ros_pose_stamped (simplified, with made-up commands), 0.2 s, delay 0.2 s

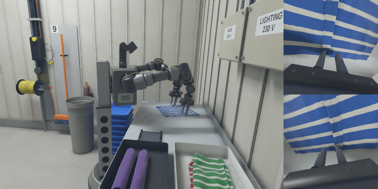R 552 -143 28, -18 0 -98, 98 0 -18, 30. L 552 114 27, -18 0 -98, -98 0 18, 30. Base. Camera -124 -1482 558, 21 94 -25, 98 -22 1
right_pose: {position: {x: 0.5518, y: -0.1433, z: 0.0283}, orientation: {x: -0.706, y: -0.703, z: 0.061, w: 0.064}}
right_gripper: {position: 0.0297}
left_pose: {position: {x: 0.5523, y: 0.1136, z: 0.0269}, orientation: {x: 0.704, y: -0.705, z: -0.062, w: 0.064}}
left_gripper: {position: 0.0299}
base: {forward: 0.0000, left: 0.0000, turn_left: 0.000}

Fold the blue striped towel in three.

right_pose: {position: {x: 0.5332, y: -0.1433, z: 0.0283}, orientation: {x: -0.705, y: -0.702, z: 0.075, w: 0.077}}
left_pose: {position: {x: 0.5337, y: 0.1138, z: 0.0272}, orientation: {x: 0.703, y: -0.703, z: -0.075, w: 0.078}}
